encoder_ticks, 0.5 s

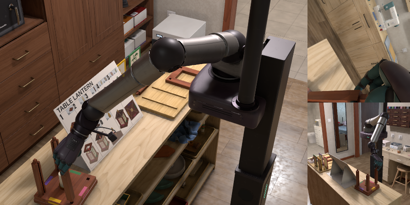R joints -76 72 -39 85 -56 -40 34, 432 513 1065, 39 8 -92, -17 99 2, 8, tips 15 30 124, 15 61 126, 6 45 63, -11 43 56, -22 42 51. Torso joints 981. Base. Camera -353 1294 2148, 39 -70 -60, -87 -49 0
1185,2862,1606,3010,1413,1595,2440,8,15,30,124,15,61,126,6,45,63,-11,43,56,-22,42,51,981,0,0,2048

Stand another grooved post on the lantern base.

1180,2880,1609,3016,1465,1589,2393,0,16,44,120,17,46,121,6,45,63,-11,43,55,-22,42,52,981,0,0,2048
